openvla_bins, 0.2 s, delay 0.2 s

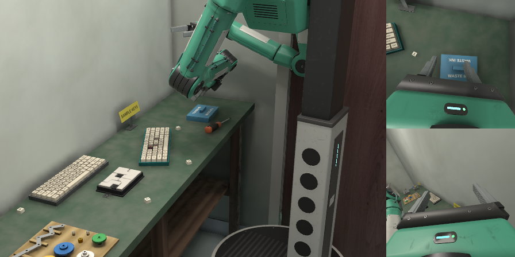R -54 -389 1951, -90 20 -39, -44 -32 84, 110. L 22 -139 2050, -53 63 57, 45 -37 81, 68. Camera 801, -1 -92 -40

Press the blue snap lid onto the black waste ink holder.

128 128 128 128 128 128 255 131 134 135 127 124 127 159
